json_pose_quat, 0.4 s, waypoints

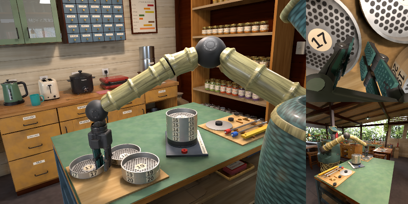R 689 350 39, 0 0 -100, -71 -71 0, 24. Camera -139 583 529, 83 -49 -27, -52 -85 -6
{"arm": {"position": [0.689, 0.350, 0.039], "rotation": [0.001, -0.923, 0.384, 0.001], "gripper": 0.024}}

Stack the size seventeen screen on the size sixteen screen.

{"arm": {"position": [0.688, 0.350, 0.040], "gripper": 0.000}}
